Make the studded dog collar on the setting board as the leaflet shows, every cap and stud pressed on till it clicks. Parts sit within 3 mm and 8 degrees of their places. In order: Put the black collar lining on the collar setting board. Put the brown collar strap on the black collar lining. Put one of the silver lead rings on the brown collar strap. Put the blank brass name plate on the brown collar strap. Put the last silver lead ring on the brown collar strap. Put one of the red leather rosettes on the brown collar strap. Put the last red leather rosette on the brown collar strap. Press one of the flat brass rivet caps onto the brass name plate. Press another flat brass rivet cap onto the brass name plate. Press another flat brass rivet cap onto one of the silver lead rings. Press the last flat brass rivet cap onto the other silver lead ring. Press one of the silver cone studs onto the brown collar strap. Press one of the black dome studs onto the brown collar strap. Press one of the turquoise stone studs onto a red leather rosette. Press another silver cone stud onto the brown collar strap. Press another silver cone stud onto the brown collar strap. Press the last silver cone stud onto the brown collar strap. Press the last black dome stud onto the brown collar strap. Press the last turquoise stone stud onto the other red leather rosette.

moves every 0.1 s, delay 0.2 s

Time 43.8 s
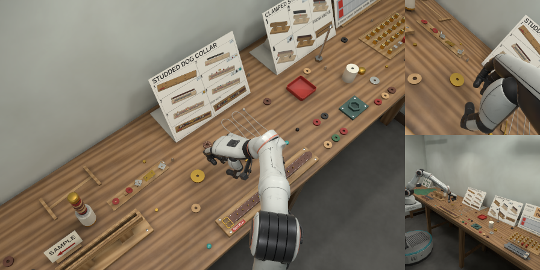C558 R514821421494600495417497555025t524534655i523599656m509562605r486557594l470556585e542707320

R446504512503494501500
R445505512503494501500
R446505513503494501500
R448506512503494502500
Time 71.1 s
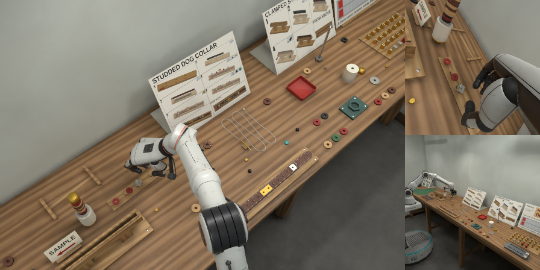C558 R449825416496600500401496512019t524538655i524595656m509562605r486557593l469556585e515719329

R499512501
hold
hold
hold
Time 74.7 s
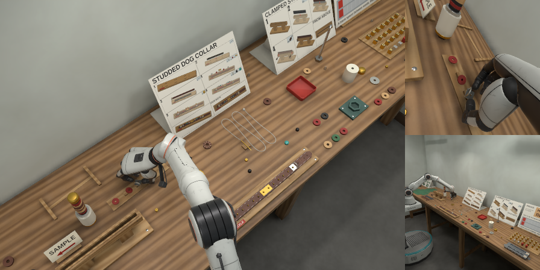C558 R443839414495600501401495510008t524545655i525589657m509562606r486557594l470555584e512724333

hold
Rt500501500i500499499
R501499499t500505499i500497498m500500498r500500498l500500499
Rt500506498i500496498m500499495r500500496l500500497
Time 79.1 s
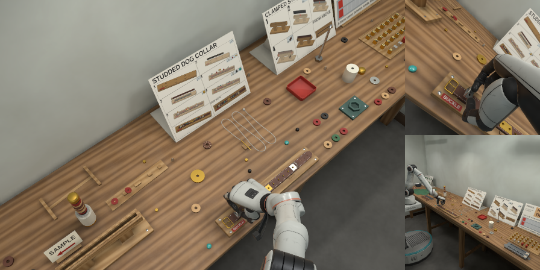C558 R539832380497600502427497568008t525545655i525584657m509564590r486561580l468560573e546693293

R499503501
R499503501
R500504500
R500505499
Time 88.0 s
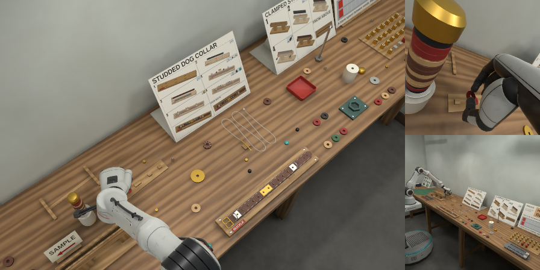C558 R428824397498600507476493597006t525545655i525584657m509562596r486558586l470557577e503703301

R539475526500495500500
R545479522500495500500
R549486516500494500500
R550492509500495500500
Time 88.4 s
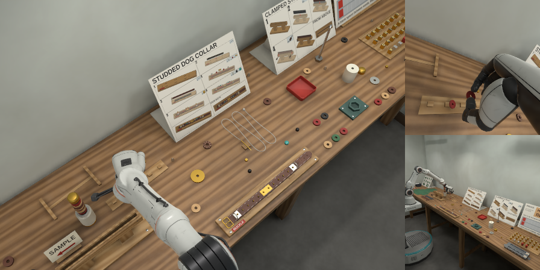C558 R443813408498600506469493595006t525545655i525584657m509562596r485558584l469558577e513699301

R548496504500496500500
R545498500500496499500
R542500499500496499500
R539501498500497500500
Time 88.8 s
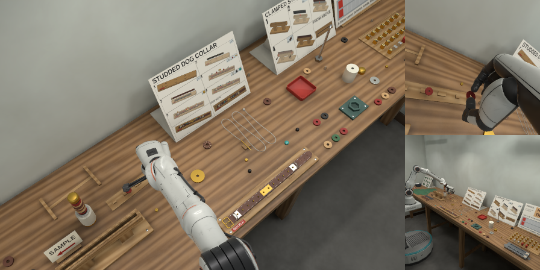C558 R464810411497600506462493592006t525545655i525584657m509562596r485558584l469558577e523695298

R540502497500497500500
R540502496500496499500
R540504494499496499500
R542505493499496499500
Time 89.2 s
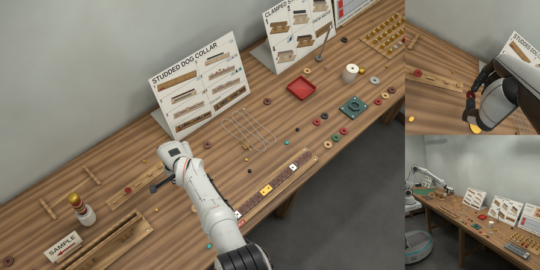C558 R480811411497600507457493590006t525545655i525584657m509562596r485558584l469558577e529693295

R542506492500495500500
R545508490500495500500
R549510488499495499500
R552511487499495499500
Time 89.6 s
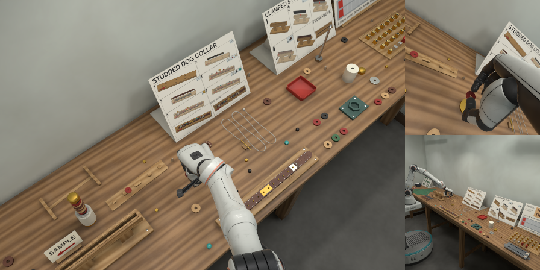C558 R498813408496600506451493587006t525545655i525584657m509562596r485558584l469558577e534692293

R552511487499495499500
R551511487499495499500
R552512486499494499500
R552512486499494499500
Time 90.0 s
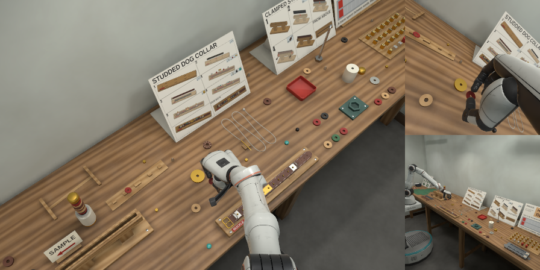C558 R520817403496600506445493583006t525545655i525584657m509562596r485558584l469558577e540692293

R552512487499495499500
R549511487499495499500
R545511488499495499500
R532514491499496499500
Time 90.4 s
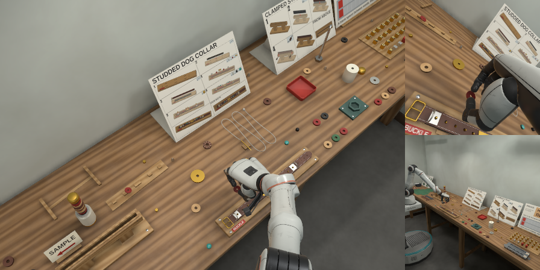C558 R542822397495600506439492579006t525545655i525584657m509562596r485558584l469558577e548694296

R517518495
R506513498
R501505499
hold
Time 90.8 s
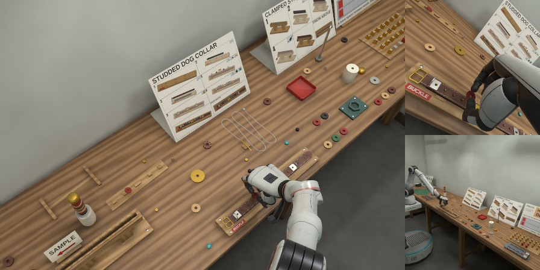C558 R554828394495600506435492576006t525545655i525584657m509562596r485558584l469558577e553696300

Rt499504499i501495497m500501499r500501500
hold
hold
hold
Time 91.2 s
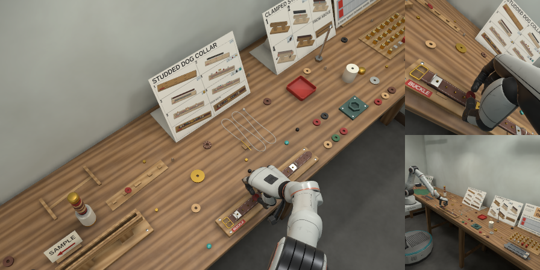C558 R554829394495600505435493576007t525545655i525584657m509563595r486559584l469558577e553696300

R498500499
hold
hold
R498502497
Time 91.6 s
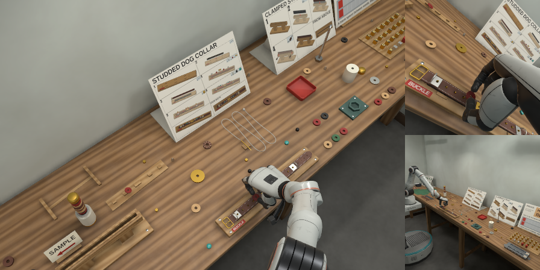C558 R554829394496600505435493576007t524545655i525584657m509563595r486559585l469558577e552696300

R497506495
R496507494
R496507495
R497505498
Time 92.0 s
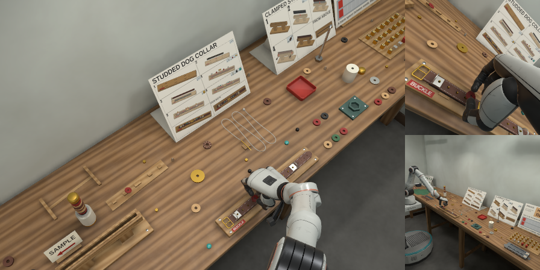C558 R553831393496600505435493576007t524545655i525584657m509563595r486559585l469558577e552696301

R499503501
R500502502
R500503502
R500504500
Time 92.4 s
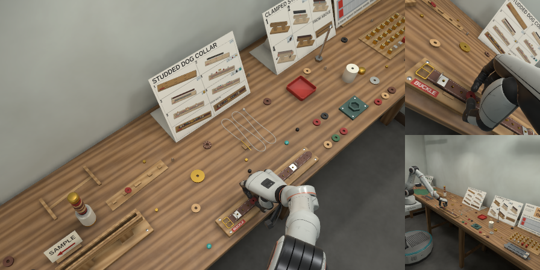C558 R552833393496600505435493576007t524545655i525584657m509563595r486559585l469558577e553697302

R500505499
hold
hold
hold
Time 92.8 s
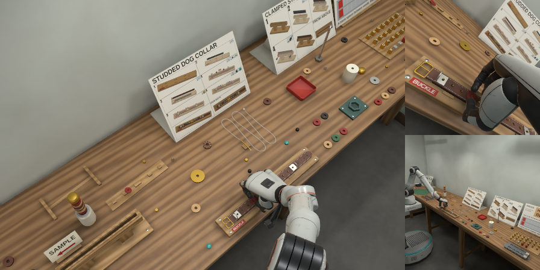C558 R553835393496600505435493576007t524545655i525584657m509563595r486559585l469558577e553698303

Rt500502499i501498499
Rt500499500i500499500
Ri500501500
Rt500498500i499502500
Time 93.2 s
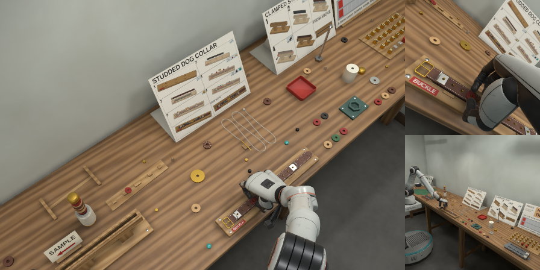C558 R553835393496600505435493576007t524545655i526584657m509563595r486559585l469558577e553698303

Rt500497500i499503500
Rt500495500i499508500m500500503r500500503l500499502
Rt500492500i499511499m500501505r500500504
Rt500495499m500499508r500501505l500500502
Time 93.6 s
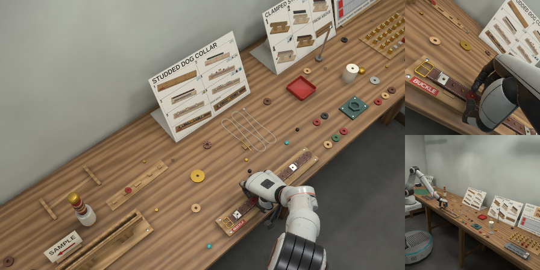C558 R552835393496600505435493576013t524541655i525588657m509563595r486559585l469558577e553698303

Rm500499507r500500503l501500502
Rr500500503l501500502
R499495499l500500502
R499486499t500501500m500500501r500499502l500500502
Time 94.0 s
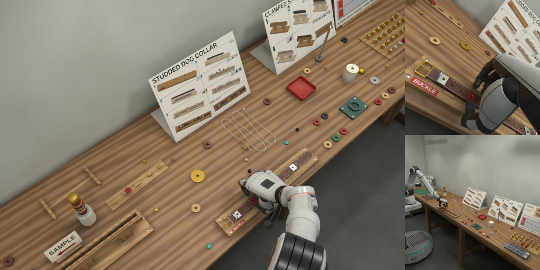C558 R552835393496600505435493576022t524536654i524597656m509562604r486559590l469557580e553698303

R496479500l500500502
R491477501r500499502
R482481502499499501500r500499502l501499501
R471486504497499502500r500499501l501499501
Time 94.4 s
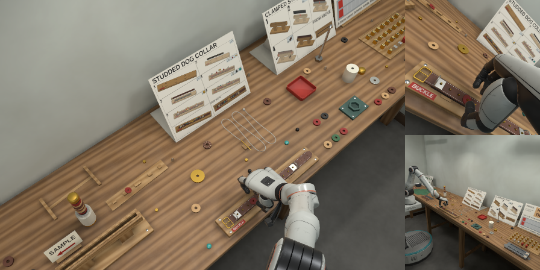C558 R551828393496600505435493576021t524537654i524597656m509562605r486558593l469557583e551695298

R460490506496500504500l501499501
R451492507497500504500l501499501
R447493507497499504500
R447493507497499505500
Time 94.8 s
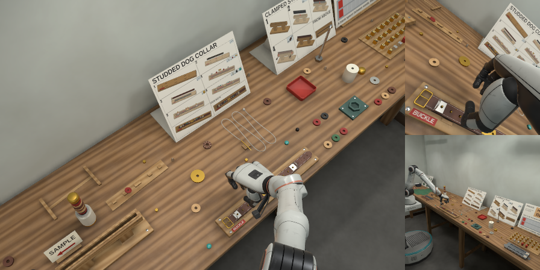C558 R534823395492600500435494576021t524537654i524597656m509562605r486557594l470556584e546694297

R446494507497499505500
R447495507497500505500
R446496507497500505500
R447497507498499505500
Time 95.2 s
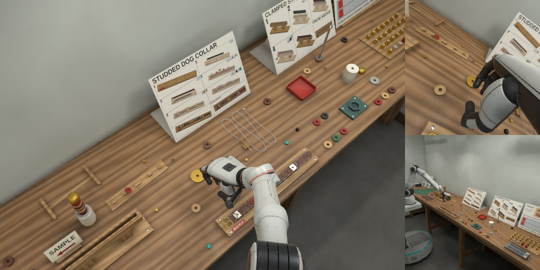C558 R511821398486599494434495575021t524537654i524597656m509562605r486557594l470555584e540695300

R446499507498499505500
R446500508497500505500
R447502508497500505500
R447503507498500506500
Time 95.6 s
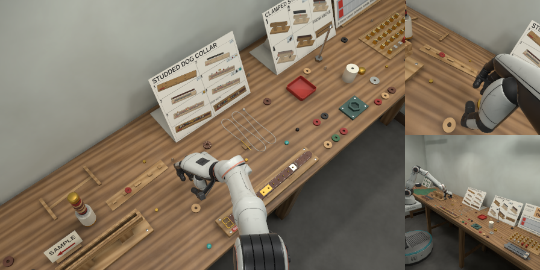C558 R487820401481597489434496575021t524537654i524597656m509562605r486557594l470555584e533697306

R446505507498500506500
R448505507497500505500
R447506507497500505500
R448506507498500505500
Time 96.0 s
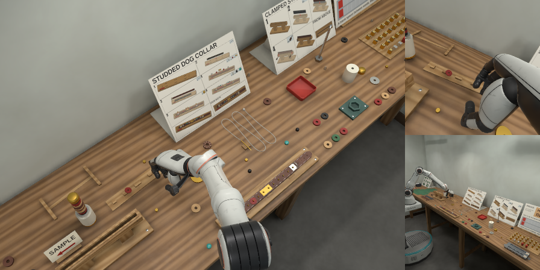C558 R463822404475595483434496575021t524537654i524597656m509562605r486557594l470555584e526703313

R453509507498500505500
R464513505499500504500
R477518503500500504500
R488520502
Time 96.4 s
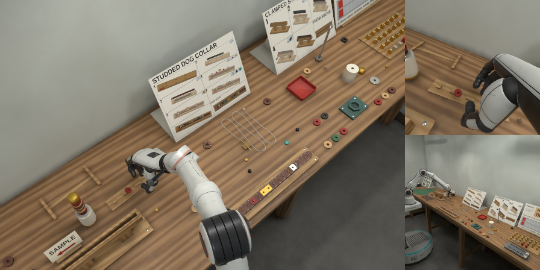C558 R443827407471593478433496574021t524537654i524597656m509562605r486557594l470555584e517710321

R497516501
R501507500
hold
R501499500500501500500
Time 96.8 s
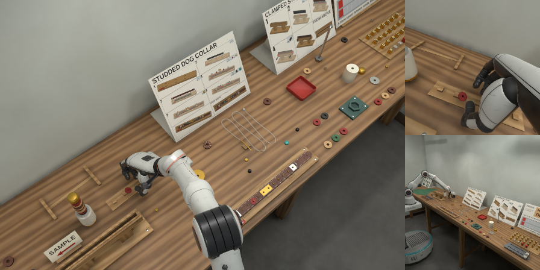C558 R439833407468592478433494574021t524537654i524597656m509562605r486557594l470555584e515714324

hold
hold
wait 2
R501499499
R502499499
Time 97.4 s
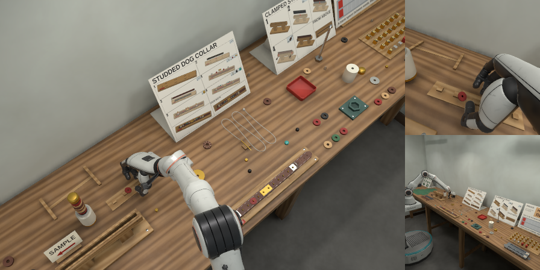C558 R439833407468592479434495575021t524537654i524597656m509562605r486557594l470555584e515714324

hold
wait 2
R496503497
R491508494501499499500
R489511493
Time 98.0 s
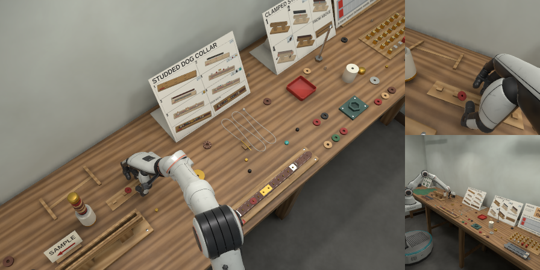C558 R440833407468592479434494575021t524537654i524597656m509562605r486557594l470555584e515714324

R491511494
R494510496
R497508497
R499504498
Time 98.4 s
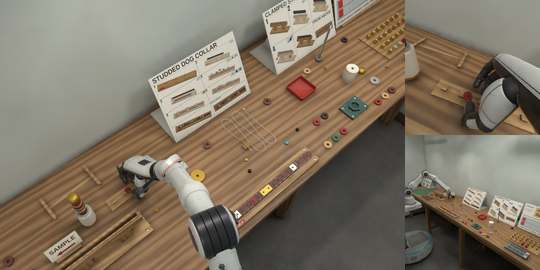C558 R435838405469593479433495574021t524537654i524597656m509562605r486557594l470555584e512716325

hold
R500499499
hold
Rt500502500i500498500
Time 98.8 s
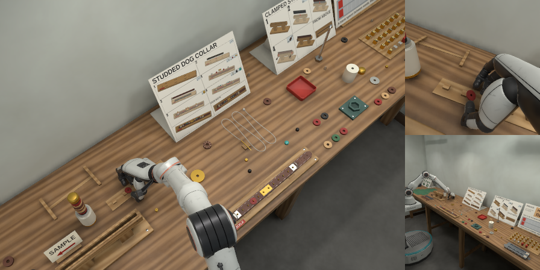C558 R435840405469593479433495574021t524537654i524597656m509562605r486557594l470555584e511716326

Rt500505500i500495500
hold
Ri500495500
Ri500495500
Rt500501500i500495500
